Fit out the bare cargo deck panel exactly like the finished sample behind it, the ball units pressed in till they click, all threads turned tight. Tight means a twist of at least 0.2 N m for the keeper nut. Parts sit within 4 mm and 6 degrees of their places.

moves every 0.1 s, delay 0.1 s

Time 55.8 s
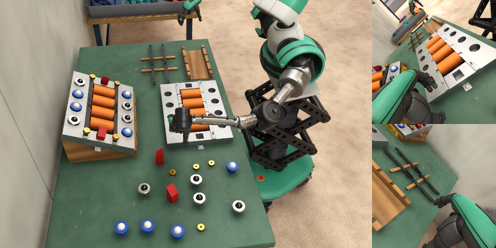C544 R505730690500600500407500464096t515489623i523602625m506605625r490540566l479539559e611689720 L497740482501600500513500401049t515485624i523421626m506421626r490460566l479461560e573710479

R448514490500506500500t500512500i501488500m500488500 L481502556500482500500t501493499i500503499m500503499r500500499l500500499
R443515489500507500500t500511500i500489500m500488500 L480503562500478500500t501500500i500502500m500502500r499500500l500501500
R441515488500507501500t500512500i500489500m500488500 L479503564500475501500t500498500i500503500m500503500r500500501l500500501e501510502
R440516488500507501500t500514500i500488500m500488500 L479503564500473501500t500493499i500505500m500505499r500500499l500500499e498507504
R440515488500507501500t500512500i500488500m500488500 L479502564501471501500t499499500i500501500m500502500r501500500l500499500
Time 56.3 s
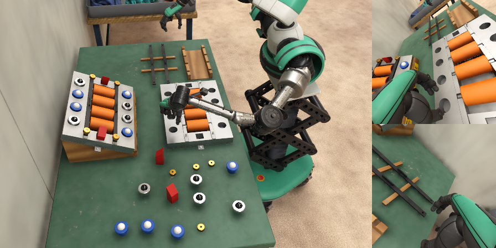C544 R478737685501600499403501474060t515508624i524582626m506585625r490540566l479539559e584700718 L488742512502600499547498412032t515477624i524430625m506430625r490460566l479461560e574717480

R442515488501508501500t500511500i500488500m500488500 L479502564501470501500t500497500i500502500m500502500
R445515489501507501500t500510500i500494500m500489500e451514470 L479503564501469501500t501489497i499507498m500506498r500500498l500500499
R455512491501506501500i500496500m500495500e462507473 L479502564500469501500t500497500i500502500m500502500r499500500l500501500
R467508494501504501500t500503500m500496500 L479502565500469501500t500503501i500498501m500498501
R482503497t500502499i500497499m500498499 L479502565500470501500t499507502i501496501l500500501
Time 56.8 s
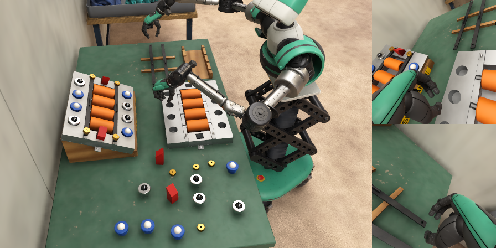C544 R452745679501600500401501485031t515524624i524569626m506570625r490540566l479539559e558709705 L477743544502600500585498447019t516469623i523435625m506435624r490460565l478461559e566720487

Rt501512497i499493498m500492498r500500498l500500499 L480503565500470501500r500500501
Rt500501500i500501500m501500500r500500499l501500500 L480503565499472501500m500499500
R501499500500501501500m500501501r500500501 L479502564499474501500
R500500500i500504501r500500501l500500501 L479502563499476501500
Ri500501500m500501500 L480503560499479501500e479485566
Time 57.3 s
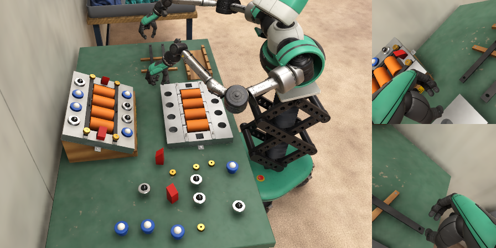C544 R449745679500600500401500487026t515527624i524568625m506568625r490540566l479539559e554710702 L467745577501600501600499492028t515474625i524432625m506432626r490460566l478461560e550719512

L484503551499485501500
L488501537499490501500
L494500519
L498499506500498501500
hold
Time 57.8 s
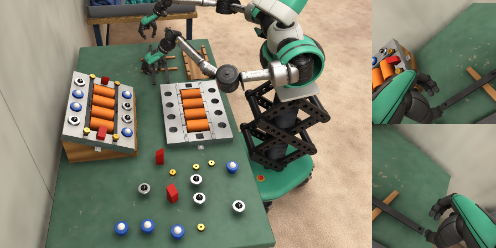C544 R449746679500600500401500487028t515526624i524568625m506568625r490540566l478539560e554710702 L461746596500600500599500512028t515474625i524432625m506432626r490460566l478461560e543713538

L500500499
hold
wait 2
L500500499
hold
hold
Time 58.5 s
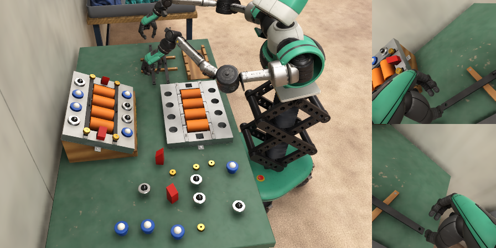C544 R449746679500600500401500487028t515526624i524568625m506568625r490540566l478539560e554710702 L460746596500600500599500512028t515474625i524432625m506432626r490460566l478461560e543713537

hold
R502510500 L501509498
R503520499 L501520497
R503528499 L501528497
R501528500 L500528498500501500500
R501525500 L500523499
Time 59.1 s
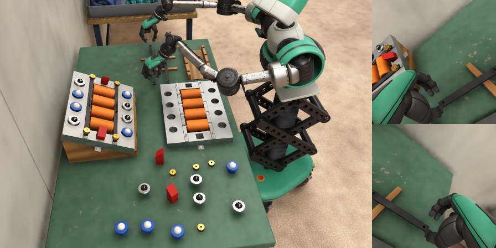C544 R450752678500600500401500487028t515526624i524568625m506568625r490540566l478539560e556712702 L461753595500600500599500512028t515474625i524432625m506432626r490460566l478461560e544717536

R501518500 L500517499
R501509500 L501509500
R500503500 L501504500
hold
hold
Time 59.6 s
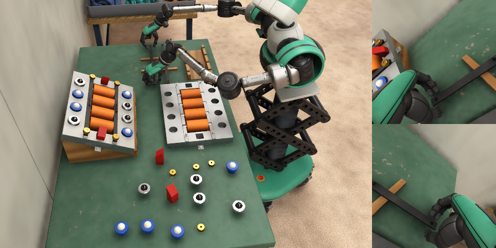C544 R450760679500600500401500487028t515526624i524568625m506568625r490540566l478539560e556715702 L461760595500600500599500511028t515474625i524432625m506432626r490460566l478461560e545721536

Rt500503500i500498500m500498500 Lt500496500i500503500m500503500
Rt500505500i500496500m500496500 Lt500494500i500505500m500505500
Ri500496500m500496500 Lm500505500
Rt500504500i500496500m500495500 Lt500495500i500505500m500506500
Rt500503500i500496500m500495500 Lt500495500i500505500m500506500
Rt500503500i500496500m500495500 Lt500495500i500505500m500506500
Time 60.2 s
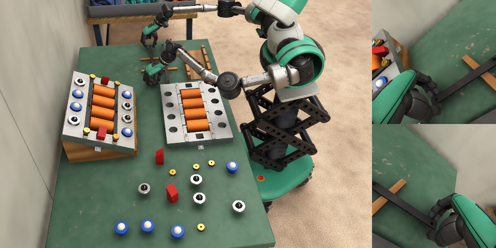C544 R450760679500600500401500487018t515530624i524564625m506564625r490540566l478539560e556715702 L461760595500600500599500511017t515469625i524437625m506437626r490460566l478461560e545721536

Rt500504500i500496500m500495500 Lt500500499m500501500
Rt500499500i500495500m500501500 Lt500494498i499502499m500503498r500500499l501500499
Rt500501500i500499500m500499500 Lt501488496i499503498m500505497r500500497l501500497
Rt500506498i500499499m500497498r500500499l501500499 Lt501484495i499505498m500506497
Rt501512497i499497499m499494498r500500497l501500497 Lr500500497l501500497
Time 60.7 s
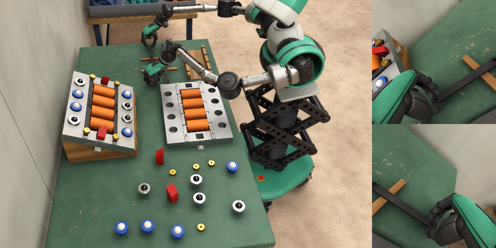C544 R450760678500600500401500487014t515531625i524559626m507561626r490540566l478539560e556715702 L461760595500600500599500511013t515467624i524440625m506440626r490460565l479461559e545721536

Rt501515495i499495498m499493497 Lt501487496r500500497l501499497
R500498500t501513496r500500497l501500497 L500497500m499507497
R500489500t501513496i499494498r500500497l501500498 L500489500r500500497l500500498
R501477498r500500497l500500498 L501478499r500499497l500500498
R504465492r500500497l500500498 L504466492e496485491
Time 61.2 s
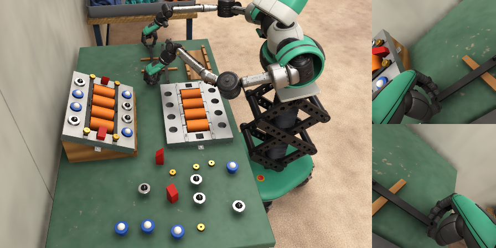C544 R450759679500600500401500487011t515533624i524560625m506560625r490540562l479539556e556714702 L461759595500600500599500511012t515466624i524440625m506440626r490460561l479460555e545720536

R508461483 L508461482r500499498l500499498
R514469467r500501497l500501498e500490502 L514469466
R519483453e500494501 L519483452
R522494445e499499499 L521494444r500499499l500499499
R523498443r500501498l500501498e495502496 L522498443
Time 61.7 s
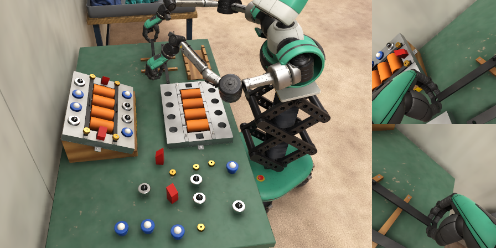C544 R455745667500600500401500487011t515533624i524560625m506560625r490540558l479540553e556710703 L466745583499600500599501511012t515466624i524440625m506440626r490459558l478459552e546717523

R523499443e492503493 L523500443
R523499444 L523500443t502487496r499499499
R523498443r499502499 L523498443
R523500443 L523500443e533500456
R523500443 L523500443e536497458
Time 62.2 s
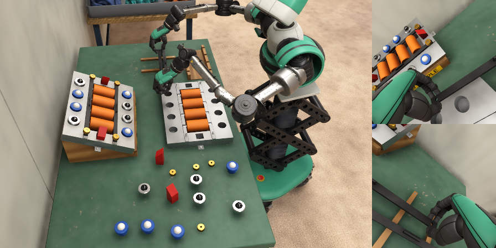C544 R466745638500600500401500487011t515533624i524560625m506560625r490542556l478541551e552712699 L477744554500600500599500511012t515466624i524440625m506440626r490458556l478458551e558721497

R523499444 L523500443e538495461
R523499444 L523499444500499500500e540494464
R522499444 L523499444
R522499443 L522499443
R523499444e480502464 L522500444499500499500
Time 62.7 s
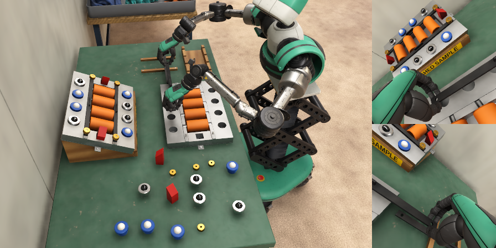C544 R478745609500600500401500487011t515533624i524560625m506560625r490543556l478541551e543714687 L488744526500600500599500512012t515466624i524440625m506440626r489458556l478458551e578719477

R522500447e482501463 L522501447
R520502452e485501464 L520501452
R516505461e490503470 L515503462
R511506473e494503479 L511506473
R506505486499500500500 L506505486
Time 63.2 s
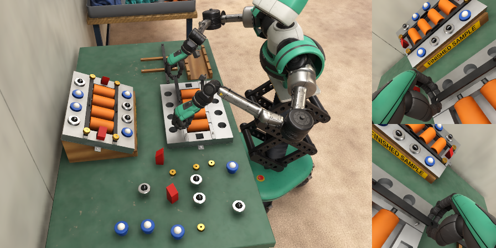C544 R489746584500600500401500487011t515533624i524560625m506560625r490543556l478541551e534715669 L498746500500600500599500512012t515466624i524440625m506440626r489458556l478458551e599711467

hold
hold
hold
hold
R500501500 L502503501
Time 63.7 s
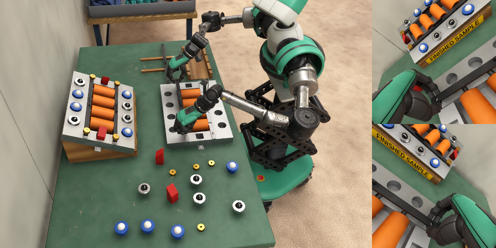C544 R490747580500600500401500487011t515533624i524560625m506560625r490543556l478541551e534716666 L500747497501600500599500512012t515466624i524440625m506440626r489458556l478458551e602710466

R499503500 L503506501
R499505501 L502507501
R500504500 L501505500
R501504500 L500504500
R501504500 L501504500
